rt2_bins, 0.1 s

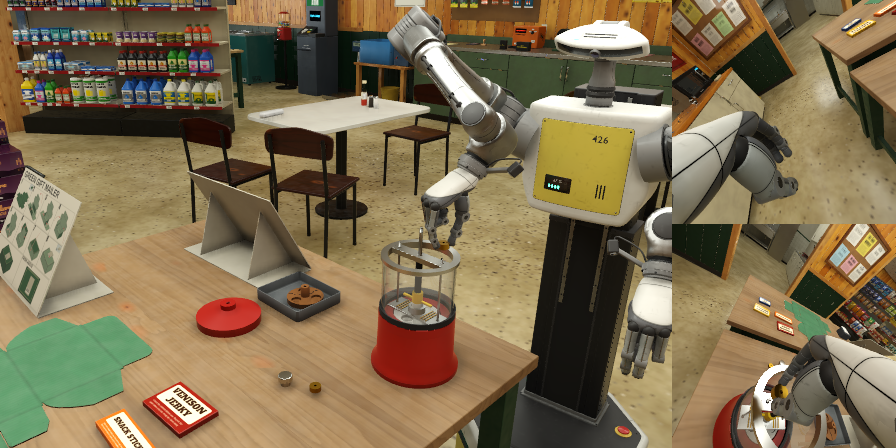R 598 -108 325, 0 0 -100, 86 -50 0, 10, tips 15 32 134, 17 67 135, 7 49 68, -11 47 60. L 600 275 204, 0 0 -100, -99 -17 0, 30, tips 15 -27 134, 25 -73 135, 7 -74 135, -11 -44 71. Base. Camera 1569 411 794, -72 -59 -37, -64 77 0

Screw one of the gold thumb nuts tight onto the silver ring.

0 128 128 126 128 128 128 255 128 128 128 128 128 128 128 128 128 128 128 128 128 128 128 128 128 128 180 128 128 128 128 128 128 128 128 128 128 128 128 128 128 128
